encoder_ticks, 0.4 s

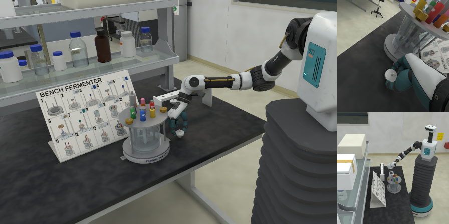R joints 0 44 94 71 -66 -29, 412 -372 28, -10 18 -98, 86 51 0, 22, tips 15 20 124, 15 71 126, 7 43 72, -10 40 64, -21 39 57. Torso joints 448. Base. Camera 517 725 710, -5 -88 -46, -100 7 -4
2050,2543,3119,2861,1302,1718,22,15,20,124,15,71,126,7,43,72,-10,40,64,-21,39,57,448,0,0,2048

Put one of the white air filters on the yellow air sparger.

2023,2607,3211,2877,1300,1806,8,16,36,121,17,55,122,7,43,67,-10,40,59,-20,39,54,448,0,0,2048
